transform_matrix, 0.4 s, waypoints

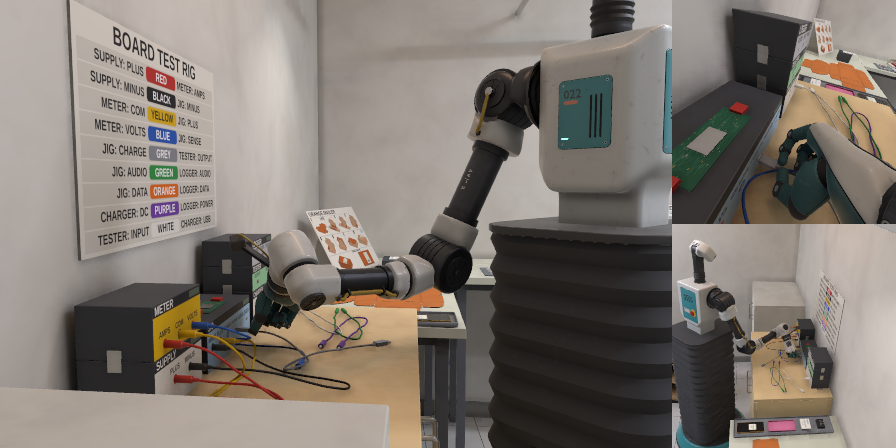R 397 -474 900, 30 -32 -90, -72 -70 0, 0, tips 18 37 106, 23 54 109, 6 43 69, -10 40 61, -21 39 56. Base. Camera 928 462 1198, -61 -79 -8, -79 62 -1
matrix: 0.626 -0.718 0.304 0.397 -0.644 -0.696 -0.317 -0.474 0.439 0.003 -0.898 0.900; gripper: 0.000; thumb: 0.018 0.037 0.106; index: 0.023 0.054 0.109; middle: 0.006 0.043 0.069; ring: -0.010 0.040 0.061; little: -0.021 0.039 0.056
base: 0.000 0.000 0.000

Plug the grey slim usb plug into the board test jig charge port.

matrix: 0.627 -0.716 0.308 0.400 -0.641 -0.698 -0.317 -0.478 0.442 0.002 -0.897 0.900; thumb: 0.019 0.048 0.101; index: 0.021 0.042 0.102; middle: 0.006 0.044 0.065; ring: -0.010 0.041 0.059; little: -0.021 0.040 0.053
